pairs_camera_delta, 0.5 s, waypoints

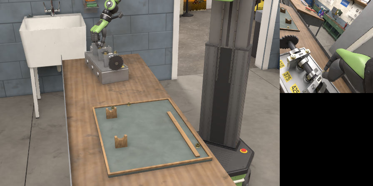R -221 -265 1826, 1 91 42, -73 29 -62, 0, tips 15 36 124, 16 59 126, 7 44 70, -11 42 62. Base. Camera 1562, -1 -90 -43

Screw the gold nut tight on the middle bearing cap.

position x=-1 y=+1 z=+2 rotation rx=+0.0 ry=+0.4 rz=+0.0 grip=+1 thumb thumb_x=-12 thumb_y=+1 thumb_z=+1 index index_x=+12 index_y=-1 index_z=+0 middle middle_x=+0 middle_y=+0 middle_z=+0 ring ring_x=+0 ring_y=+0 ring_z=+0 | base forward=-1 left=+0 turn_left=+0.0
